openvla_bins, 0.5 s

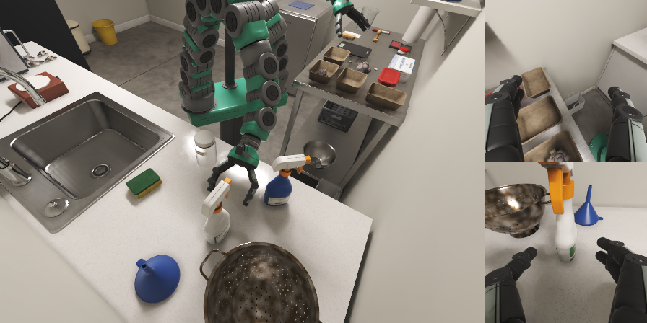R -38 92 626, -38 91 -17, -92 -34 21, 92, tips 0 -55 146, 12 55 147, -12 54 146. L 491 -586 972, 40 91 -3, -89 39 -24, 126, tips 0 75 145, 12 -74 147, -12 -74 147. Camera 659, 5 -63 -78

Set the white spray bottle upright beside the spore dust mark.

108 180 125 128 129 128 138 128 132 128 128 122 128 128 123 128 128 128 128 128 128 128 255 128 128 128 128 128 128 128 128 128
